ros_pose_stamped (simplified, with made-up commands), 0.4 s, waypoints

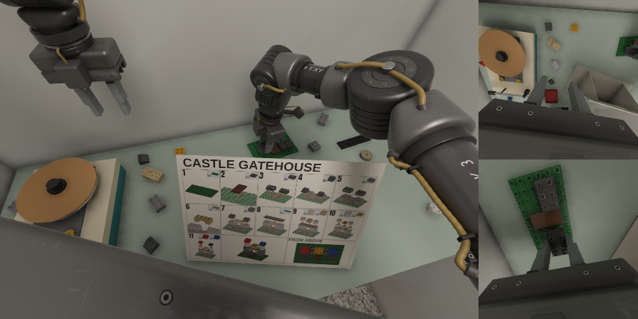R 581 35 56, 0 0 -100, -82 -58 0, 30. L 379 331 335, 0 0 -100, 30 -95 0, 42. Base. Camera 120 17 626, 56 13 -82, 23 -97 0
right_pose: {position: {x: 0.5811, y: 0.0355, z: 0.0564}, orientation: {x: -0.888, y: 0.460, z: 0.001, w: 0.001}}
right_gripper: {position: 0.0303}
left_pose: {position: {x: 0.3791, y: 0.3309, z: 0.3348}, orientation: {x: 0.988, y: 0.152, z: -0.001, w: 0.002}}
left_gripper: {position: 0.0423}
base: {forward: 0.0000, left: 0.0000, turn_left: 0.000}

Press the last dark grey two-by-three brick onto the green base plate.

right_pose: {position: {x: 0.5817, y: 0.0347, z: 0.0354}, orientation: {x: -0.888, y: 0.460, z: 0.001, w: 0.001}}
right_gripper: {position: 0.0000}
left_pose: {position: {x: 0.3793, y: 0.3305, z: 0.3348}, orientation: {x: 0.988, y: 0.152, z: -0.001, w: 0.002}}
base: {forward: 0.0001, left: 0.0000, turn_left: 0.000}
